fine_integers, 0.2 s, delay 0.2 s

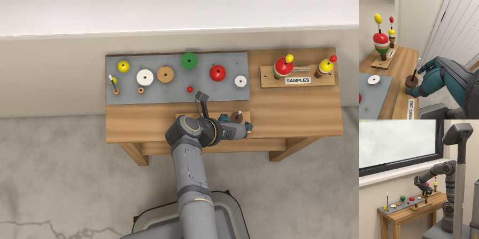R 374 -187 94, 39 -27 -88, -58 -81 0, 30, tips 13 10 105, 12 69 106, 6 37 62. Camera 187 6 1318, 18 -5 -98, -27 -96 -1
37415,-18669,9416,27730,-8900,7010,2957,1294,1045,10483,1250,6856,10585,557,3668,6195

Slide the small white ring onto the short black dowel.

38900,-13760,11640,27034,-9100,8096,2993,1301,1056,10485,1253,6896,10583,558,3675,6156
